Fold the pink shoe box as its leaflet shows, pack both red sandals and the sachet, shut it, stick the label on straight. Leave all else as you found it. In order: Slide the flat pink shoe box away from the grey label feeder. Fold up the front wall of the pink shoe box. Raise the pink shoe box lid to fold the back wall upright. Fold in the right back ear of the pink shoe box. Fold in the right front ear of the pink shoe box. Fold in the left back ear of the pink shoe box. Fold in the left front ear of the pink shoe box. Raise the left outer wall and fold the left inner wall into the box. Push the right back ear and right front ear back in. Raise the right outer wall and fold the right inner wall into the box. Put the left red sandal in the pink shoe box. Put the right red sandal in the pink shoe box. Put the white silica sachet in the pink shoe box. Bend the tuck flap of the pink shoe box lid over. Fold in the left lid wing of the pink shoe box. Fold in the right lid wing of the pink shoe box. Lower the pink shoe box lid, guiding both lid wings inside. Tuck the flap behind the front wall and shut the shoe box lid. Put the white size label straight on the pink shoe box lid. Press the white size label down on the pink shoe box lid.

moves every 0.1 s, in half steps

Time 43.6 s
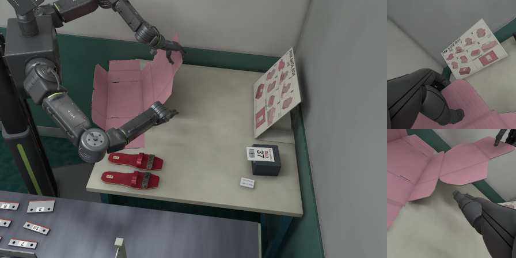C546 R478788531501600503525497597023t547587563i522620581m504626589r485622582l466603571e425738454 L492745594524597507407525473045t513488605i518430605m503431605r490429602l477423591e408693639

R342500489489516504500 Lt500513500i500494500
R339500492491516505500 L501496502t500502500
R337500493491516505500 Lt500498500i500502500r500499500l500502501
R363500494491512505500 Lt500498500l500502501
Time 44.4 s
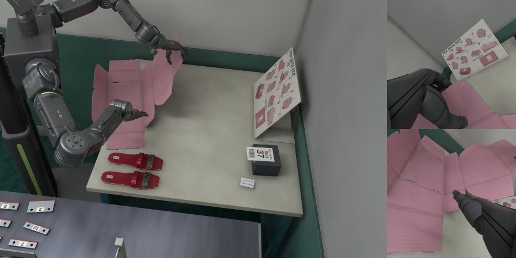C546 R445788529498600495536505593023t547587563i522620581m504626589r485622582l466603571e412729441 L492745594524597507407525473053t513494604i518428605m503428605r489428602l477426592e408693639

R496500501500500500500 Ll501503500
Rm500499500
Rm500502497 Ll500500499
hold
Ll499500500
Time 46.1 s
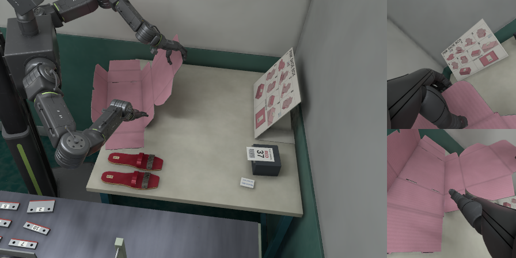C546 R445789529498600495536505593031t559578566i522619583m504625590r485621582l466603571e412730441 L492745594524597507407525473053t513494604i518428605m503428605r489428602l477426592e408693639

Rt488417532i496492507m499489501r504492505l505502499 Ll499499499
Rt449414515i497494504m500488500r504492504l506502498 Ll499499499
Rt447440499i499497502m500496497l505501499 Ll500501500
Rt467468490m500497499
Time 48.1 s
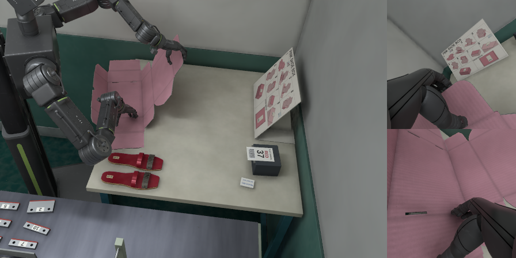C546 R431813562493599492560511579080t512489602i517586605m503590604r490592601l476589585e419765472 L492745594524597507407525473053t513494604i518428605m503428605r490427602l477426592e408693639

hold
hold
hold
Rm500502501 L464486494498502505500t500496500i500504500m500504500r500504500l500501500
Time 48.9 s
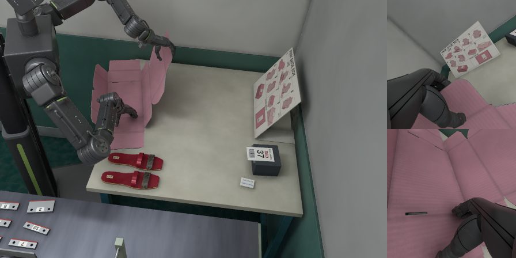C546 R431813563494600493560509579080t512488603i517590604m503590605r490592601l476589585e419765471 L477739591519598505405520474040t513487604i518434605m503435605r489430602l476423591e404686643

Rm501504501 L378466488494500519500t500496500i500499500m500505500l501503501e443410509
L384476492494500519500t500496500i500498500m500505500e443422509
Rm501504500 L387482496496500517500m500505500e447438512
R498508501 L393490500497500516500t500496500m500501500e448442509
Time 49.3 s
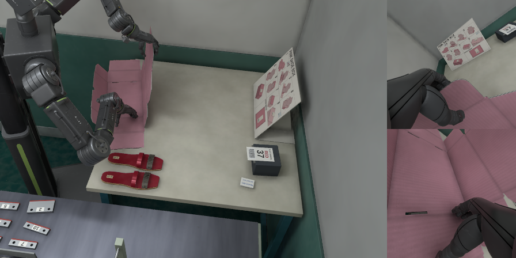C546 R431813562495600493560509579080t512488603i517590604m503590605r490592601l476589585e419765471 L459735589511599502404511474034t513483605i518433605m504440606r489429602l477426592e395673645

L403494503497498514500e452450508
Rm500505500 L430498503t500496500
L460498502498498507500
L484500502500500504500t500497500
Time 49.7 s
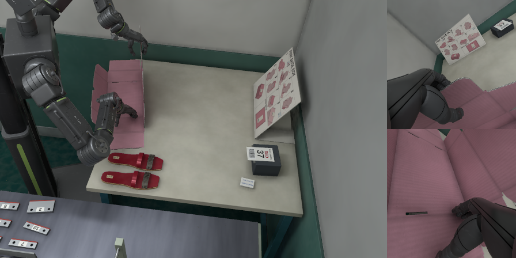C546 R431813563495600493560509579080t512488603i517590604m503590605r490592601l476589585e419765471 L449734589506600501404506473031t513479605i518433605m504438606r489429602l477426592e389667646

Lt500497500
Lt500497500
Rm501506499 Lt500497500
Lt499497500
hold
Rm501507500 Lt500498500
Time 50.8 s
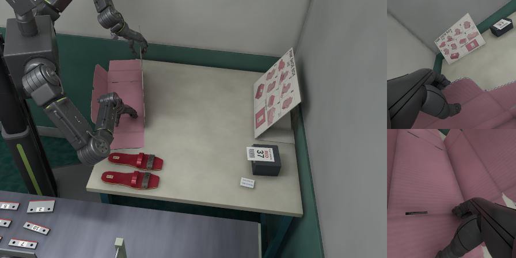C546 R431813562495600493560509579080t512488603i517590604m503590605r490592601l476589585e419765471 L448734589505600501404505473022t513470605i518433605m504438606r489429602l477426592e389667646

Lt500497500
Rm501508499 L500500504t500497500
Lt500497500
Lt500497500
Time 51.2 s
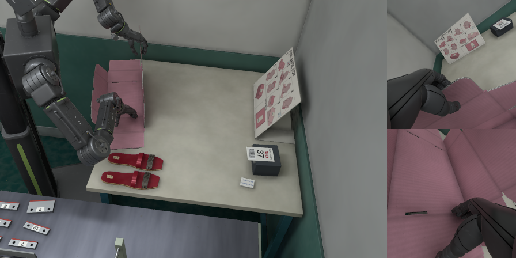C546 R431813562495600493560509579080t512488603i517590604m503590605r490592601l476589585e419765471 L448734590505600501404505473018t513467605i518433605m504438606r489429602l477426592e389667646

Lt500496500
Rm501509499 Lt500495498i500504500m500503499r500501500l500501500
Lt502486493i500509499m500506498r500502500
Lt503478487i500514497m500508497r500504500l500502500
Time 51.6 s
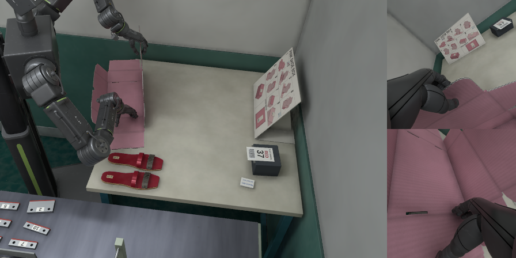C546 R431813562495600493560509579080t512488603i517590604m504592604r490592601l476589585e419765471 L449734590505600501404505473008t513459602i518437605m504440605r489430602l477427592e389667646

Rm501507499 Lt503481488i500512497m500507498r500504500
Rm501506499 Lt502486492i499508498m500509498r500504500l500502500
Lt502488493r500504499
Rm500505499 Lm500509497r500504499l499502500
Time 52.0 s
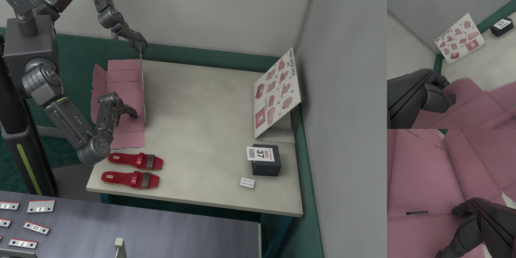C546 R431813563495600493560509579080t512488603i517590604m504593604r490592601l476589585e419765471 L449734590505600501404505473000t514453599i517443604m503442605r490435602l478429592e389667646

Rm500504499 L498498501t502487493r500504500
Lt502487492i500508498m501509497l500502500
Rm500503500 Lr500503500l500502500
Lt502486492r500503500l500502500
hold
Rm500502501 Lm500510497r500503500l500502500
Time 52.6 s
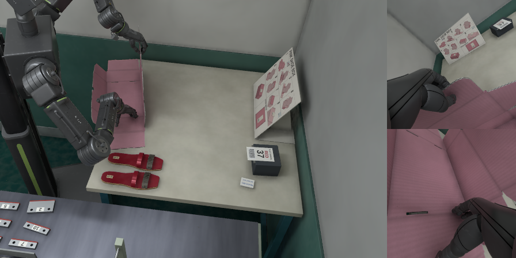C546 R431813563495600493560509579080t512488603i517590604m504593604r490592601l476589585e419765472 L449734590505600501404505473000t513454600i517443604m504442605r489440602l477434592e389667646

hold
Rm500501501
L497498499t503485491i500508498r500504499l500502500
hold
hold
Rm499500501 Ll500502500
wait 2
Lm500510496l500502500
R501506497m500499501 L500498500
R503506497 L502498499 B498501500
R505506496 L506498500 B497502500
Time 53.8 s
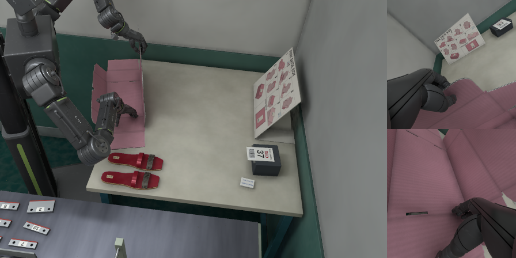C546 R431813563495600493560509580080t512488603i517590604m504592604r490592601l476589585e419765472 L449734590505600501404505473000t513454600i517444604m503442605r489440602l477438592e388667646

R507506495 L508498499 B496503499
R509506495 L510498498 B495503499
R515506494m500498501 L514498497 B494504499
R517506494 L516498496 B493504499
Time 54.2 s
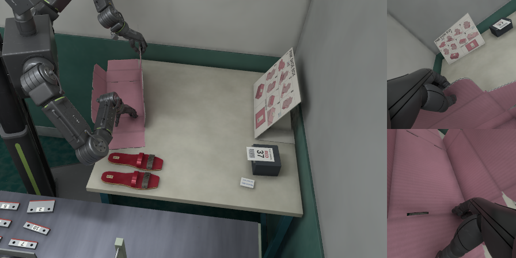C546 R431813563494600493560509579080t512488603i517590604m503593604r490592601l476589585e417764472 L448734590505600501404505474000t513454600i517444604m503442605r489440602l477438592e387667646

R521506492m501497501 L518498496 B493505499
R523506493m501496501 L522498496500498500500 B491506499
R525506493 L524498495 B490507499
R527506492m501496502 L526498496 B489507499
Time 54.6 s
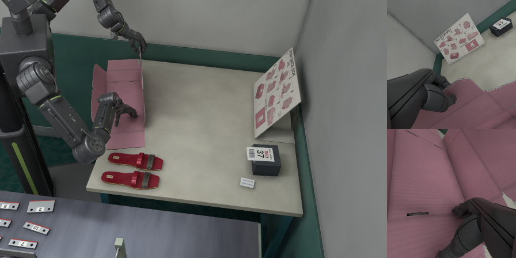C546 R431813563494600493561509579080t512488603i517590604m502593604r490592601l476589585e413763472 L448734590504600501404505474000t513454600i517444604m503442605r489440602l477438592e385668646

R529506491496498501500 L528498494 B489507499
R531506491m502495502 L532498494 B488507498
R533506490 L534498494 B488508498
R534506489497498503500m503494502 L536498493499498498500 B487509498
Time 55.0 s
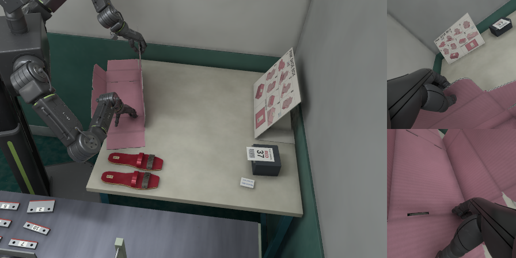C546 R431813563495600493560509579080t512488603i517590604m502593604r490592601l476589585e409762473 L448734590504600501404505474000t513454600i517444604m503442605r489440602l477438592e383670645

R537506490 L536498493e519506478 B487509498
R539506490m503493502 L538498494e521506475 B486509498
R539506490 L540498491500498500500 B485509498
R541506489497498503500m503493502 L540498491 B485510498
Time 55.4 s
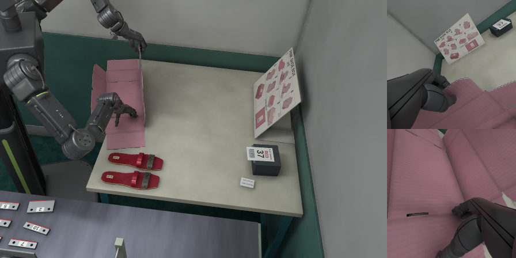C546 R431813563495600493561509579080t512488603i517590604m503593604r490592601l476589585e403760474 L448734590505600501404505474000t513454600i517444604m503443605r489440602l477438592e380671643

R539506490 L540498491500498500500 B485510498
R541506489 L540498493 B485510498
R541506489497498503500m503492503 L543498495 B485510498
R540506487e519484506 L541498491 B485510498
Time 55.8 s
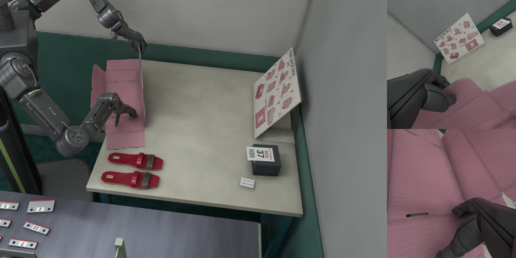C546 R431813563495600493561509579080t512488603i517590604m503592604r490592601l476589585e398758476 L448734590504600501404504474000t513454600i517444604m503443605r489440602l477438592e377673642

R541506489m503492502 L541498491499498498500t503485492m501510496l500502500 B485510498
R541506489497498503500 L541498491 B485510498
R539506490 L540498493 B485510498
R539506490 L540500493500498500500 B485509498
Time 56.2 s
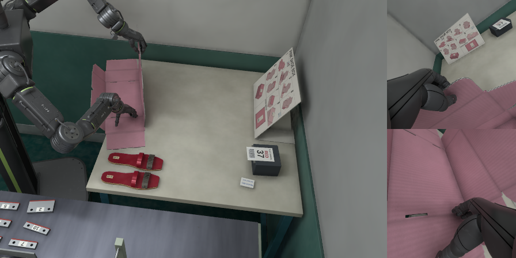C546 R431813563495600493561508579080t512488603i517590604m503591605r490592601l476589585e393756479 L448734590505600501404505474000t514454601i517444604m504443605r489441602l477439592e374675640

R536506488497498503500 L538500494 B486509498
R536506488 L536500493e518512470 B487509498
R534506489 L536500493 B487508498
R534506489497498503500 L535500495 B488508499
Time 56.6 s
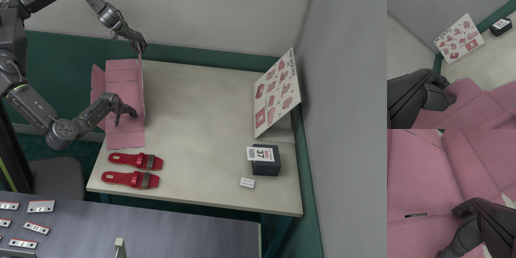C546 R431813563495600493561509579080t512488603i517590604m504591604r490592601l476589585e387754481 L448734590504600501404504474000t514454601i517444604m504443605r489441602l477439592e370678637

R531506491 L531498492499498498500 B488508499
R529506491m501494502 L529498493 B489507498
R528506494497498503500 L528498496 B490506498
R524506491m500494502 L526500495 B491506499
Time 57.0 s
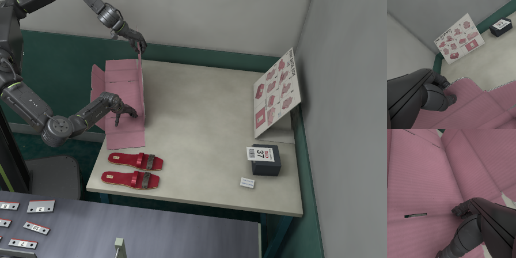C546 R431813563495600493561509579080t512488603i517590604m505591605r490592601l476589585e383753484 L448734590505600501404505474000t514454601i517444604m504443605r489441602l477439592e368680635

R522506492 L526500495502498499500 B492506499
R521506492 L520500497 B492505499
R517506494m499495502 L518500497i500509498m500511496 B493504499
R514506492 L516500496 B494503499
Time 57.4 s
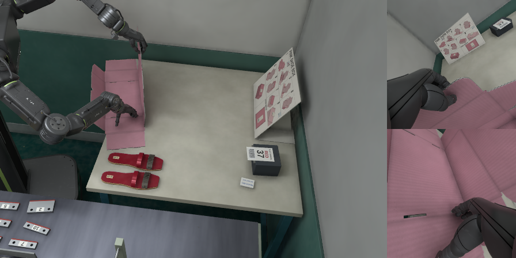C546 R431813563495600493560508579080t512488603i517590604m504590605r490592601l476589585e381753486 L448734590505600501404505474000t514454601i517444604m504443605r489441602l477439592e366682633

R511508494m499496501 L512500498 B496503499
R511508494m499496501 L510500498t502484491 B497502500
L506500500
R505506496497500503500 B499501500
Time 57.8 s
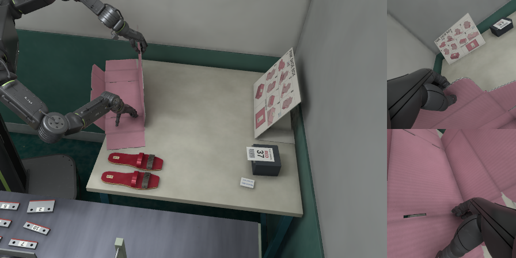C546 R431813564495600493560508579080t512488603i517590604m505589605r490592601l476589585e379753487 L449734590505600501404505474000t514454601i518444604m503443605r489441602l477439592e365683632

Rm498498501
hold
Rm497499501
R499506496
Rm497500501
Rm496501501
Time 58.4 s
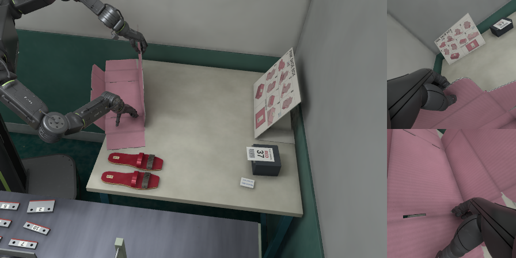C546 R432813564495600493560508580080t512488603i517590604m504589605r490592601l476589585e379753487 L449734590505600501404505474000t514454601i518444605m503443605r489441602l477439592e365683632

hold
Rm496501501
Rm496502501
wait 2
R500500500500500500500m496502500 L489504498500500496500
Rm496503500 L480508497502500493500
L478508498
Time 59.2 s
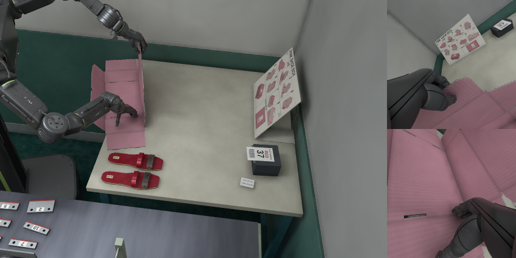C546 R432813563495600494560508580080t512488603i517590604m502590605r490592601l476589585e379753487 L448734590507600502404507474000t513454601i518444605m503443605r489441602l477439592e365683633

hold
Rm499502500
L496506500
Rm500502500
Rm501502499
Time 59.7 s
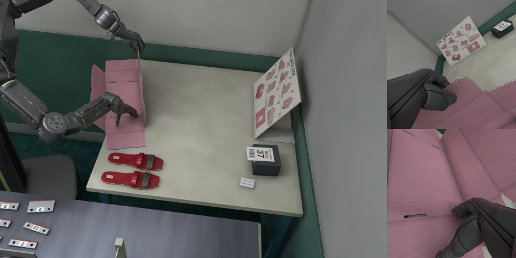C546 R432813563495600494560508580080t512488603i517590604m501591605r490592601l476589585e379753487 L446735590509600502404509474000t513454601i518444605m503443605r489441602l477439592e364681634

R498492501
R496456495m501502499
R496416491m502501500
R498400484503502497500m501499500
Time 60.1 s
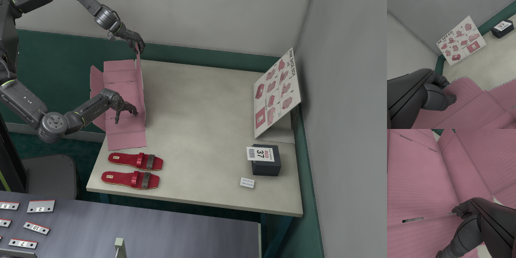C546 R431806563495600493560508580080t512488603i517590604m503593604r490592601l476589585e380751485 L446735590509600502404509474000t513454601i518444605m503443605r489441602l477440592e364681634

R505410479508506493500
R517436470515514484500
R529458463523520476500
R536476461528524472500
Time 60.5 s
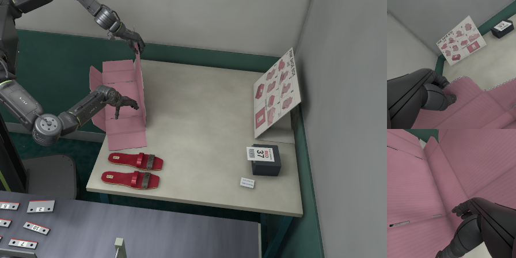C546 R435796558504600502566496575080t512488603i517590604m503592604r490592601l476589585e378747479 L446735590509600502404509474000t513453601i518444605m503443605r489441602l477440592e364681634

R540488459529526470500 Lt503484491i499510497m501512496l499501500
R541492461529526470500
R541496461529526470500
R544498464529524470500
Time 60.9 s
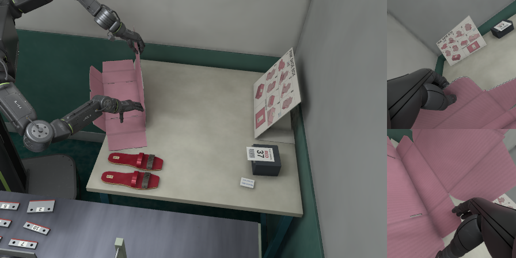C546 R442794553521596516573474563080t512488603i517590604m503592604r490592601l476589585e371749472 L446735590509600502404509474000t514454601i517444605m504443605r489441602l476440592e364681634

R548502469525522471500
R556506483519516478500 Lm500512495l500502500
R558514500513512484500
R550528513
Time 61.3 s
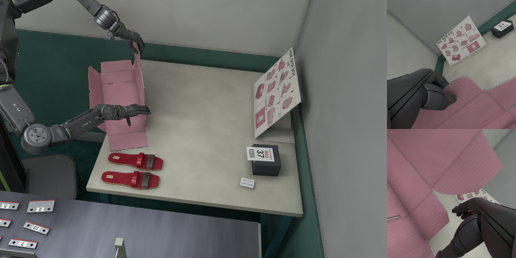C546 R451795550533591524574459553080t512488603i517590604m503592604r490592601l476589585e368754473 L446735590509600502404509474000t514453601i517444605m503443605r489442602l476441592e364681634

R536540521
R512548519 Ll501502500
R488544513
R450530504
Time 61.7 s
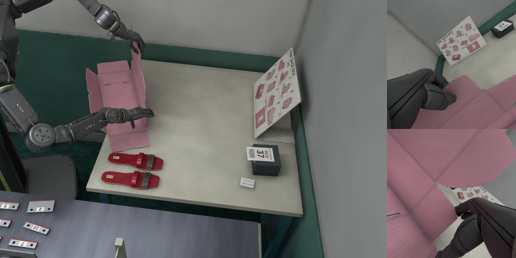C546 R453802553535591524574457552080t512488603i517590604m503592604r490592601l476589585e369758478 L446735590509600502404509474000t514453601i517443605m503443605r489442602l477442592e364681634

R421512500
R400502506e441522469
R397500522i503498501
R405500542i503497501
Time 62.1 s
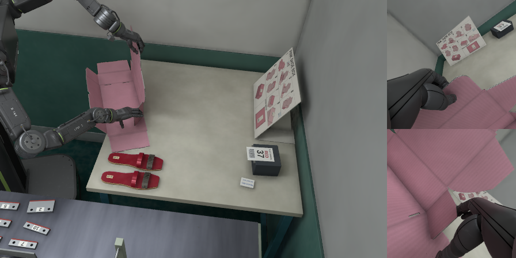C546 R439802554535590525574457551080t512488603i517592603m503592604r490592601l476589585e360762474 L446734590509600502404509474000t514453601i517443605m503444605r489442602l477442592e364681634

R417498559i503497501
R435498576498504501500 Ll499502500
R450498587498510501500
R470498597500516500500i501502498
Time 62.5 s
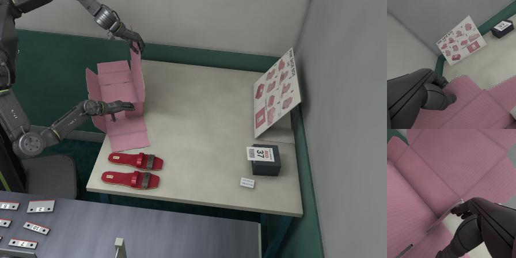C546 R429803565536591523576458549080t512488603i518587605m503592604r490592601l476589585e355770479 L446735590509600502404509474000t514453601i517443605m503444605r489442602l476442592e364681634

R489498600500522500500i502503498
R511500598500526500500i502505497
R528500592500526500500i502506496e516540622
R542502578500524500500i501508495e525522612
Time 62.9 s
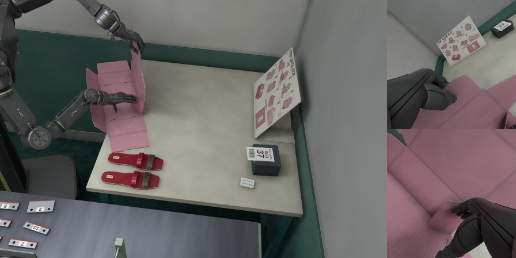C546 R431803580538591518582458538080t513488603i519589604m503592604r490592601l476589585e354779497 L446735590509600502404509474000t514453601i517443605m503444605r489442602l476443592e364681634

R547502563500520500500i501508495
R537502542500514500500
Ri500504499
Ri500503500
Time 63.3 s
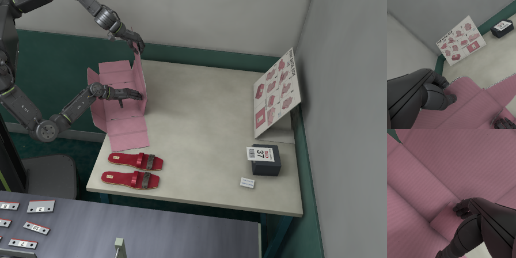C546 R437803586539591515585458532080t512488603i518592601m503592604r490592601l476589585e357780509 L446735590509600502404509474000t514454601i517443605m503443605r489442602l476443592e364681634

R498496501i500503500
R477484485500494500500i501502500
R454466468500488500500i501502500
R439440457500486500500
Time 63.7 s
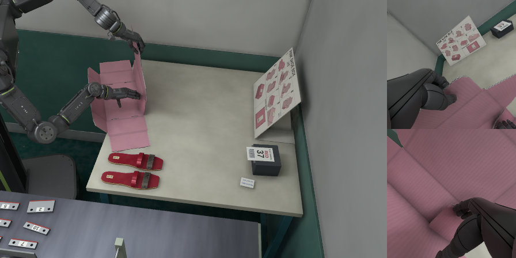C546 R433800584539591517584458534080t512488603i519594602m503592604r490592601l476589585e357780506 L446735590509600502404509474000t514454601i517443605m503444605r489442602l476443592e364681634

R436420454500486500500i500499501
R435410452500488500500
R433414448502490499500i499497501e494476423
R424438435504492499500
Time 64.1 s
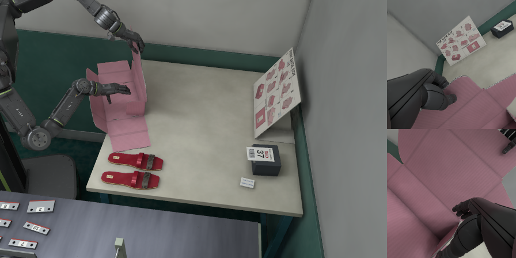C546 R423787576538590519581457539080t512488603i518592603m503592604r490592601l476589585e355778495 L446735590509600502404509474000t514454601i517443605m503444605r489442602l476443592e364681634

R417464420505494496500
R408492409507496495500
R402506400509498495500
R399518397509498496500
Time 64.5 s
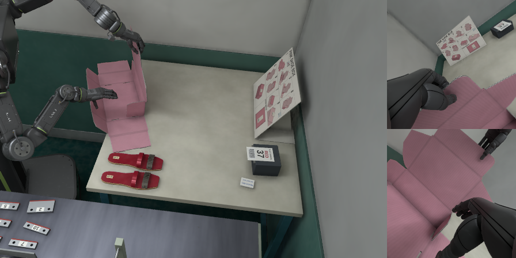C546 R410785562540588524580453539080t512488603i518591603m503592604r490592601l476589585e344774478 L446735590509600502404509474000t514454601i517443605m503444605r489442602l476443592e364681634

R395524398509498496500 Lt502484490r500501500l499502500
R398538410e383426401
R404546427
R429540454
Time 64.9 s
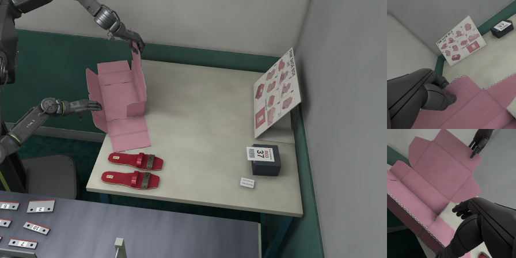C546 R395791549541587527579451537080t512488603i518591603m503592604r490592601l476589585e326764462 L446735590509600502404509474000t514453601i517443605m503444605r489442602l475444592e364681634

R459526475500498500500
Li501511497l500501500
hold
hold
